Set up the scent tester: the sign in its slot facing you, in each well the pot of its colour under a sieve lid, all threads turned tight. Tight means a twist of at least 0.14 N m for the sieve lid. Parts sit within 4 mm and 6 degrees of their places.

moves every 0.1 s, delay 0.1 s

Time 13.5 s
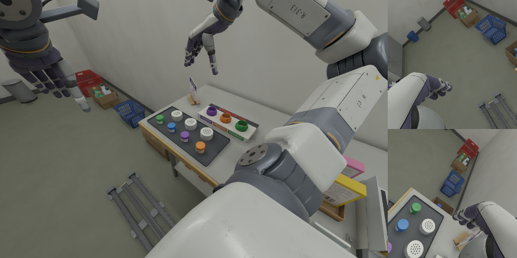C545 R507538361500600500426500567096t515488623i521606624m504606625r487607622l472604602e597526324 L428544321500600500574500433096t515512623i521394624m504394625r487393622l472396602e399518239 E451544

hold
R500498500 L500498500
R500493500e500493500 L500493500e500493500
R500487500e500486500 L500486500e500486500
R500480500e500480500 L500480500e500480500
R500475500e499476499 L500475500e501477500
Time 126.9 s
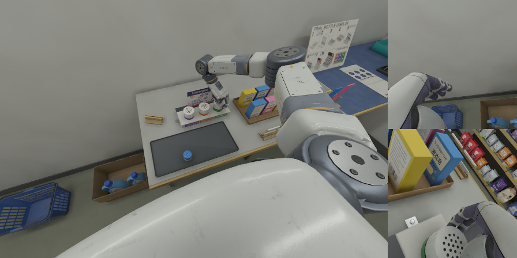C557 R537634379500600500553500415053t516512625i524580625m506580625r490541557l478541552e570560341 L392540282500600500573500431096t515512623i521394624m504394625r487393622l472396602e366527204 E474557

R500500499500555500500t499519497r500501499l500501499
R499500499500556500500
R499500499500557500500
R499500499500556500500
R499500499500556500500
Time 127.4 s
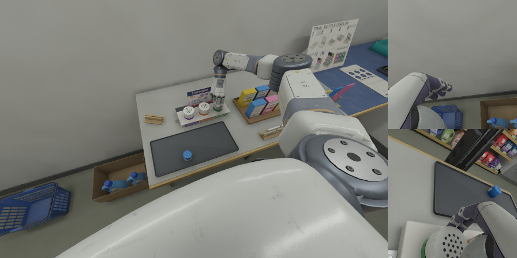C557 R537635379501600500458500409053t515512624i524580625m506580625r490542556l478542551e581563337 L392540282500600500573500431096t515512623i521394624m504394625r487393622l472396602e365527204 E474557

R499500499500555501500
R499499499500549501500
R499499499500540501500
R499499500500528500500
R499499500501519500500
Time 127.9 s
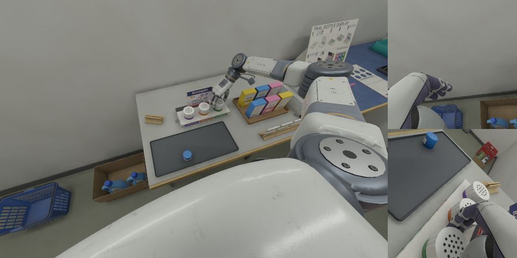C557 R537635379500600499406500466053t514512624i524579625m506580625r490542556l478542551e600561327 L391539282500600500573500431096t515512623i521394624m504394625r487393622l472396602e365527204 E474557

R499499500501510500500
hold
hold
R499499500500499501500t501514498i499494499m500494499r500501500
R499499500500498500500t500505500i500498500m500498500
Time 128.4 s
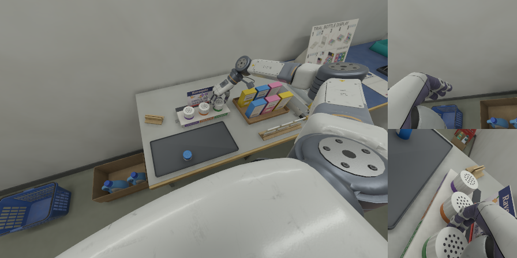C557 R537635379500600500403500474053t514512624i524579625m506580625r490542556l478542551e602561325 L392540282500600500573500431096t515512623i521394624m504394625r487393622l472396602e365527204 E474557

R499499500500497500500t500499500i500501500m500501500r500499500
R499499500500494500500t500497500i500503500m500503500r500499500
R500500500500483500500t499496500i500505500m500505500
R500500499500471500500t500495500i500508500m500507500r500500503l500498504
R500501500500460500500i500505500r500499503l500499503
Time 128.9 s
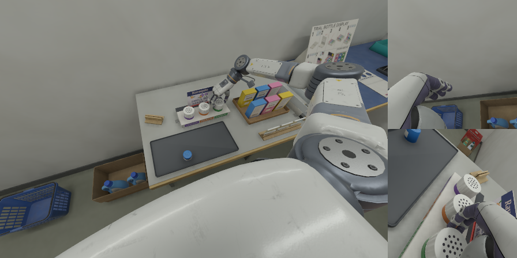C557 R537634379500600500409500458061t514507624i524584625m506584625r490542556l478542551e597562329 L392540282500600500573500431096t515512623i521394624m504394625r487393622l472396602e365527204 E474557

R500501500500451500500t501499500r500499507l501498506
R500501500500447499500l500500503
R500500500500447499500l500500503
R500500500500447499500r500500502l500500502
R501500500500447499500r500500502
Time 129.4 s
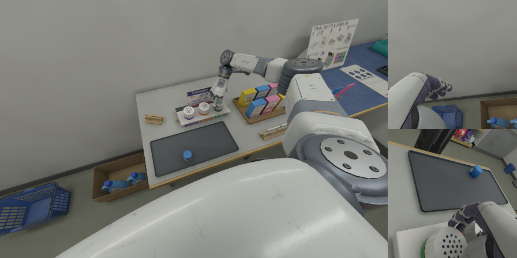C557 R537635379499600500473500404067t515505624i524587625m506588625r490540564l478540557e577564339 L392540282500600500573500431096t515512623i521394624m504394625r487393622l472396602e366527204 E474557

R501500500500447499500r500500502
R501500500500447499500l501500501
R500500500500447499500e489488505
R501500500500447499500
R501499500500447499500l500499501
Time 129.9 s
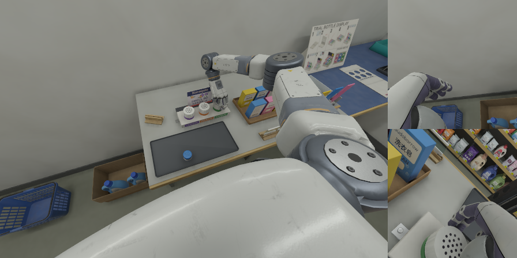C557 R537634379500600500570500428067t515506624i524587625m506588625r490540566l479540559e570559342 L392539282500600500573500431096t515512623i521394624m504394625r487393622l472396602e366527204 E474557

R501500500500447500500
R500500500500447500500
R500500500500448500500
R500500500500447500500
R500500500500448500500
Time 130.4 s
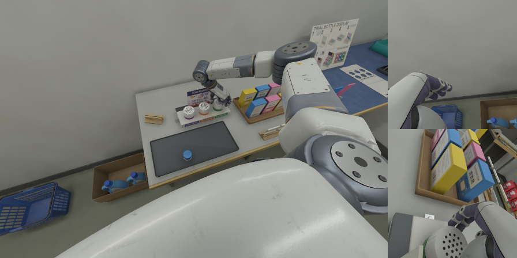C557 R538634380500600500599500514067t515506624i524587625m506588625r490540566l479539560e578553340 L392539282500600500573500431096t515512623i521394624m504394625r487393622l472396602e366527204 E474557

R500500500500447500500
R500500500500449500500e532490486
R501500500500454500500
R500500500500461500500
R500500500500471500500
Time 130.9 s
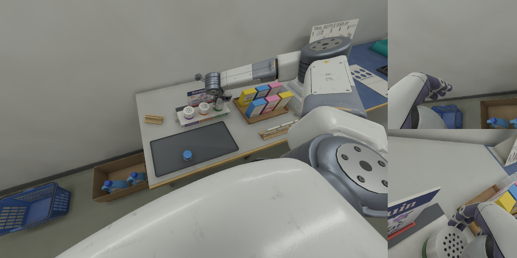C557 R537634380500600500560500580067t515506624i524587625m506588625r490540566l479539560e594550332 L392539282500600500573500431096t515512623i521394624m504394625r487393622l472396602e366527204 E474557

R500500500500481500500
R500500500500491500500
hold
hold
hold
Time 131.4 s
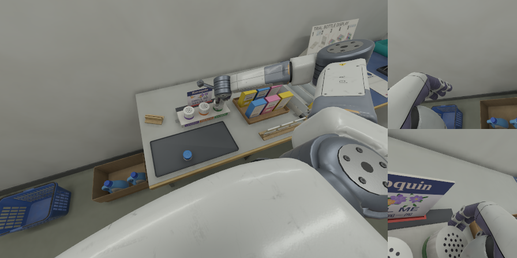C557 R537634379500600500540500592067t515506624i524587625m506588625r490540566l479539560e598549330 L392539282500600500573500431096t515512623i521394624m504394625r487393622l472396602e366527204 E474557

Rt500512500i500488500m500488500
R501501500500501500500
R500501500500502500500t500511500i500488500m500488500
R500500500500503500500t500501500i499499500m500499500
R500500499500508500500t501509499i499497499m500497498r500500499l500501498
R500501499500515500500t502516498i498494499m500494498r500500497l501500497
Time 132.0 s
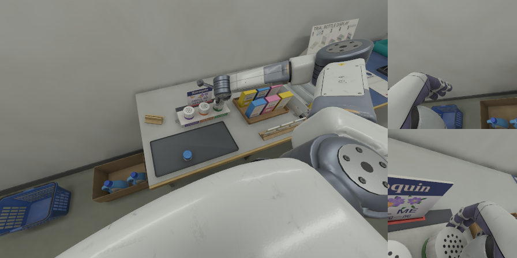C557 R537634380500600500545500589055t515512625i524581626m506581626r490540566l479539559e596550330 L392539282500600500573500431096t515512623i521394624m504394625r487393622l472396602e366527204 E474557

R500501500500528500500t502518498i499491499m500491498l501500497e479502514
R500500500500540500500t501517498i499489499m500490498r500500497l501501497
R500500500500548500500m500490498r500500497l501500497
R500500500500551500500l500500498e465507516
R500500499500553500500t501518497r500500497l500500498
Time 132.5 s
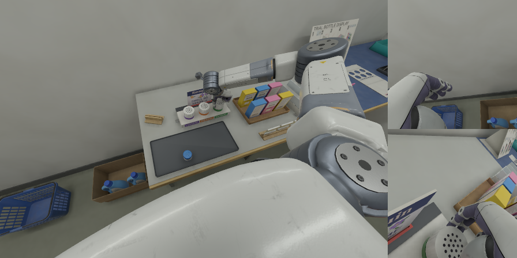C557 R538634379500600500592500540053t515513624i525581625m506581625r491540561l479539555e583552338 L392539282500600500573500431096t515512623i521394624m504394625r487393622l472396602e366527204 E474557

R500500499500553499500
R500500499499553500500r500501497l500501498
R500500499500552500500
R500500499500552500500
R500500499500553500500t500518498r499501498l500501499
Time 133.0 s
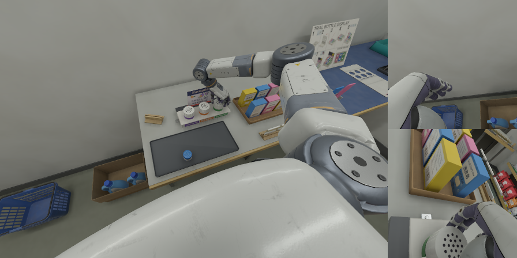C557 R538634379500600500587500450053t516513624i525580625m506580625r491541558l479540552e571558341 L392539282500600500573500431096t515512623i521394624m504394625r487393622l472396602e366526204 E474557

R500500499500553500500
R499500499500552500500
R499500499500552500500e506506497
R499500499500552500500i498491499r500502499l500501499
R499500499500552500500
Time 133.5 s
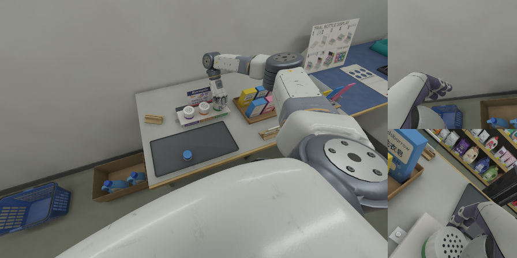C557 R537635379501600500511500401053t516512624i525580625m506580625r490542556l478542551e572563340 L392540282500600500573500431096t515512623i521394624m504394625r487393622l472396602e365527204 E474557

R499500499500553501500
R499500499500552501500
R499500499500552500500
R499500499500548500500
R499500500500544500500
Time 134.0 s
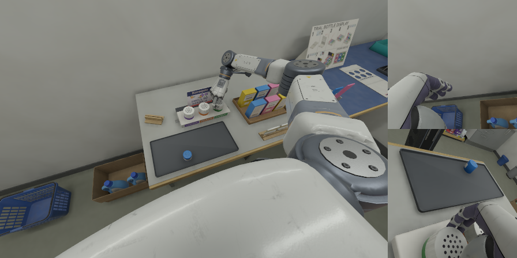C557 R537635379501600500434500425053t515512624i524579625m506579625r490543555l478542551e590564333 L391540282500600500573500431096t515512623i521394624m504394625r487393622l472396602e365527204 E474557

R499500500500535501500
R499500500501528501500
R499500500501522500500t506519498m500493499
R499500499500516500500t508519498
R499500499500509500500
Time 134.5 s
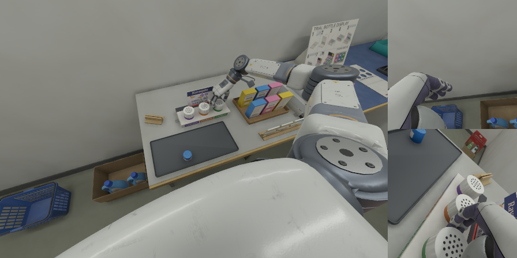C557 R537635379500600500405500469052t510512624i524579625m506579625r490543555l478542551e601562326 L391540282500600500573500431096t515512623i521394624m504394625r487393622l472396602e365527204 E474557

R499500499500504500500t510519498
hold
Rt512519498
hold
Rt506510500i499496500m500496500
Rt499500500i500499500m500499500
R500499499t500498500i500502500m500502500
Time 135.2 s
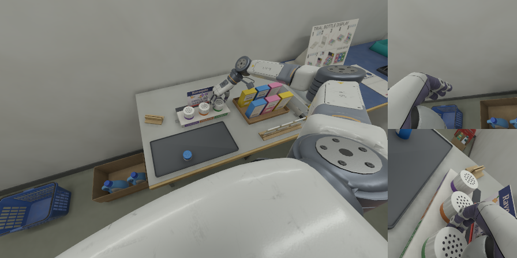C557 R537635379500600500403500474054t509510624i524579625m507579626r490543555l478542551e602562325 L392540282500600500573500431096t515512623i521394624m504394625r487393622l472396602e366527204 E474557

R500497499t500497500i500505500m500505500
R500493500t503494500i500510500m500510500r500499502l500499501
R500489500t505494500i500508500m500508500r500496504l501497503e502492500
R501483500t505497500m500504500r500499505l501497504
R500476499500499500500t503500500i499501500r500499503l501498506
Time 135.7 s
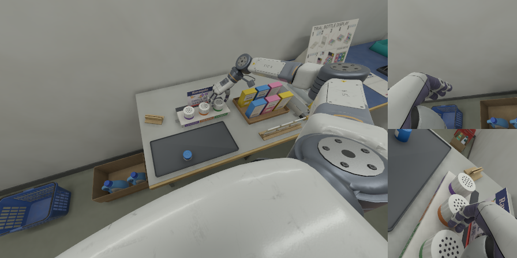C557 R537630379500600500403500474070t513504624i524588625m507588625r490541559l478540553e603559325 L392539282500600500573500431096t515512623i521394624m504394625r487393622l472396602e366527204 E474557

R498473497500491500500r500500506
R493473492500476500500t501501500r500499505l500500503
R489478488500463500500r500499504l500500502
R487484486500455500500r500500502
R487490485499453500500l501500502
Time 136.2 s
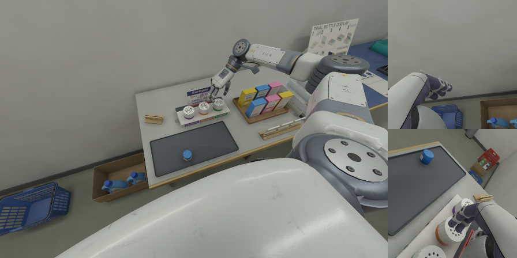C557 R534618375500600500424500435069t515505624i523589625m507588625r490540565l478539559e597557330 L392539282500600500573500431096t515512623i521394624m504394625r487393622l472396602e366527204 E474557

R486492484499452500500
R486492484500452500500
R486492484500451499500e467495516
R486492484500451499500e469493514
R486493484500452499500e472483512
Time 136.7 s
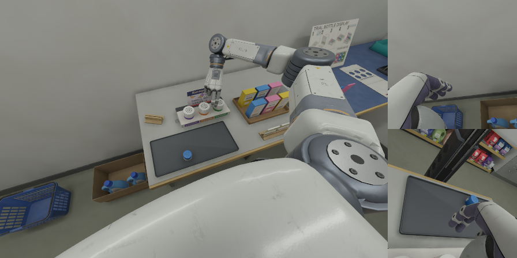C557 R526614367500600500500500400069t515505624i523589625m507588625r490540566l479539560e581556338 L392539282500600500573500431096t515512623i521394624m504394625r487393622l472396602e366527204 E474557

R487492484500453500500e474473510 Le500501501
R487491485500453500500e473464508
R487492484499453500500e474462505
R487492484499453499500e475462502
R487492484500453500500e478466500
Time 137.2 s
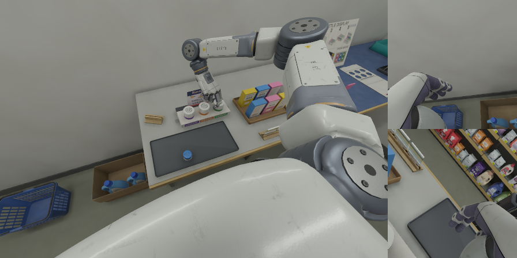C557 R519609358500600500580500440069t515505624i523589625m507588625r490540566l479539560e568539342 L392539282500600500573500431096t515512623i521394624m504394625r487393622l472396602e366527204 E474557

R487492484500453500500e484476499
R487492484500452500500e488484499
R487492484500452500500e492487498
R487492484500453500500e495486497
R487492484500454500500
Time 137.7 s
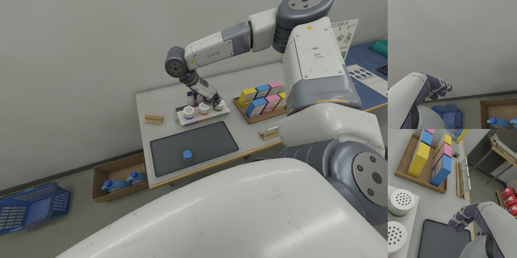C557 R513606351500600500599500512069t515505624i523589625m507588625r490540566l479539560e562529341 L392539282500600500573500431096t515512623i521394624m504394625r487393622l472396602e366527204 E474557

R488493486500459500500
R491495489499468500500
R495496494499480500500
R498498498500491500500
hold
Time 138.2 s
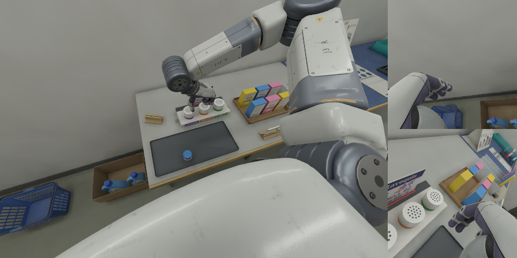C557 R509603346500600500581500558069t515505624i523589625m507588625r490540566l479539560e563525340 L392539282500600500573500431096t515512623i521394624m504394625r487393622l472396602e366527204 E474557

hold
hold
hold
hold
hold
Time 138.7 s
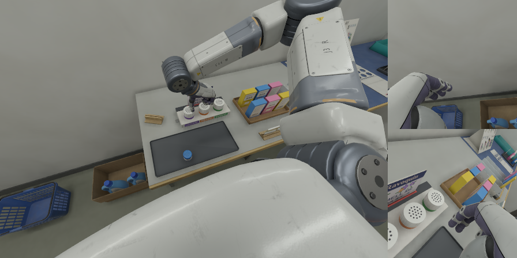C557 R509603346500600500582500558069t515505624i523589625m507588625r490540566l479539560e563525340 L392539282500600500573500431096t515512623i521394624m504394625r487393622l472396602e366527204 E474557

hold
hold
hold
hold
hold
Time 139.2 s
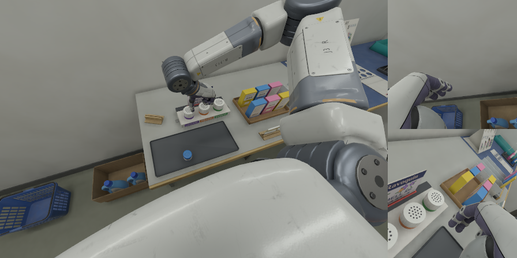C557 R509603346500600500582500558069t515505624i523589625m507588625r490540566l479539560e563525340 L392539282500600500573500431096t515512623i521394624m504394625r487393622l472396602e366527204 E474557

done
